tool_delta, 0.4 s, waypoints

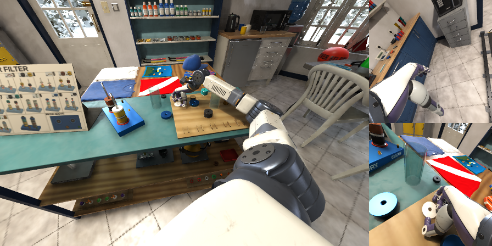R -40 439 613, -22 95 -23, -67 3 75, 30, tips 16 16 107, 16 78 107, 6 44 74, -11 41 66, -22 39 59. L -569 242 -543, 0 100 0, 64 0 77, 96, tips 15 12 123, 21 -106 124, 4 -106 125, -13 -107 122, -28 -104 102. Base. Head -43 44. Camera 446, 0 69 72, 100 0 0

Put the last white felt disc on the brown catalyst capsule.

R499500502501500500494t500502499i500495500m500500500r501500500l500500500 L500500500 B500500500
